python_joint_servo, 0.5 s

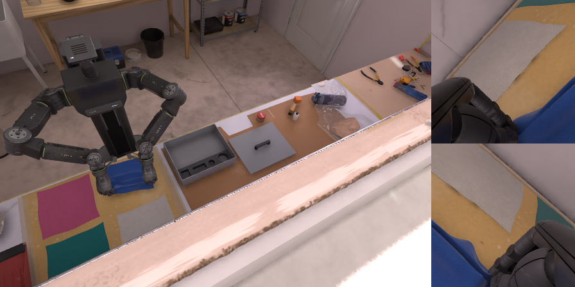R joints 108 32 -120 106 58 -62 95, 565 -104 41, 2 3 -100, 99 -12 1, 0, tips 11 35 104, 18 42 106, 4 42 106, -11 38 102, -23 40 91. L joints 108 28 -121 97 64 -45 74, 594 71 40, 1 -4 -100, -98 20 -2, 0, tips 14 -35 105, 18 -43 106, 3 -39 104, -11 -38 102, -24 -40 92. Torso joints 647. Base. Camera 1215 41 1248, -47 31 -83, 46 89 7
right.servo_j([1.880, 0.557, -2.090, 1.858, 1.004, -1.075, 1.656])
right.gripper.move(0.000)
right.move_thumb(0.011, 0.035, 0.104)
right.move_index(0.018, 0.042, 0.106)
right.move_middle(0.004, 0.042, 0.106)
right.move_ring(-0.011, 0.038, 0.102)
right.move_little(-0.023, 0.040, 0.091)
left.servo_j([1.877, 0.490, -2.120, 1.694, 1.119, -0.793, 1.290])
left.gripper.move(0.000)
left.move_thumb(0.014, -0.035, 0.105)
left.move_index(0.018, -0.043, 0.106)
left.move_middle(0.003, -0.039, 0.104)
left.move_ring(-0.011, -0.038, 0.102)
left.move_little(-0.024, -0.040, 0.092)
torso.move(0.647)
base.move(0.000, 0.000, 0.000)

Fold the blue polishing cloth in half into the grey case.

right.servo_j([1.901, 0.562, -2.079, 1.870, 1.028, -1.088, 1.645])
right.move_thumb(0.019, 0.072, 0.078)
right.move_index(0.015, 0.019, 0.092)
right.move_middle(0.004, 0.030, 0.098)
left.servo_j([1.911, 0.499, -2.127, 1.716, 1.143, -0.799, 1.284])
left.move_thumb(0.019, -0.074, 0.077)
left.move_index(0.015, -0.018, 0.093)
left.move_middle(0.004, -0.029, 0.098)
left.move_little(-0.023, -0.040, 0.092)
